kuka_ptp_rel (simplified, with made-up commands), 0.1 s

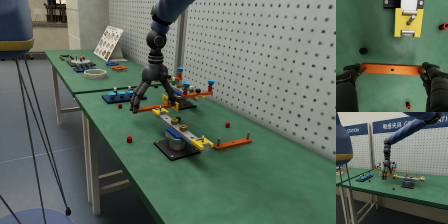R joints 89 39 -115 121 -68 -14 -11, 586 -177 77, 1 0 -100, -100 0 -1, 152, tips 0 -93 176, 15 89 178, -15 89 178. Torso joints 837. Base. Camera 152 -1046 446, 46 80 -38, 88 -48 6

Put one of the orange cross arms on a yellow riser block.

PTP_REL {A1 1.78, A2 2.25, A3 -0.09, A4 1.64, A5 -0.63, A6 1.09, A7 -0.84}
GRIP(144.3)
SET_torso({t1 -1.5})
